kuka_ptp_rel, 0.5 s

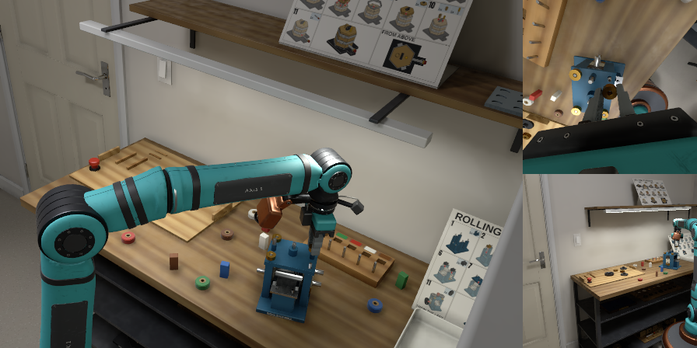R joints 27 2 90 0 88 -166, 607 -283 218, 0 0 -100, -66 -75 0, 24. Base. Camera -253 -735 1014, 68 50 -53, 64 -77 9

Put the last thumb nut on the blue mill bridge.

PTP_REL {A1 -0.13, A2 -0.06, A3 0.22, A4 0.01, A5 -0.15, A6 0.13}
GRIP(0.0)
